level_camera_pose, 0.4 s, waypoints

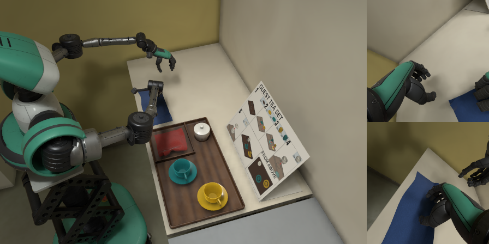R -210 1103 1134, -1 100 1, -18 -1 98, 55, tips 15 12 125, 21 82 126, 4 82 125, -13 82 122, -28 84 109. L -147 1021 1293, 0 100 0, -96 0 -27, 45, tips 15 -17 124, 21 -77 126, 4 -77 125, -12 -77 121, -27 -79 109. Base. Camera 1142, -4 75 66, 100 5 0
R447776533499600501482499598055t500500500i500500500m500500500r500500500l500500500 L463755573500600500404500473045t500500500i500500500m500500500r500500500l500500500 B500500500

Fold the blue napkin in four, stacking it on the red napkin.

R446776534500600500475500597055t500499499
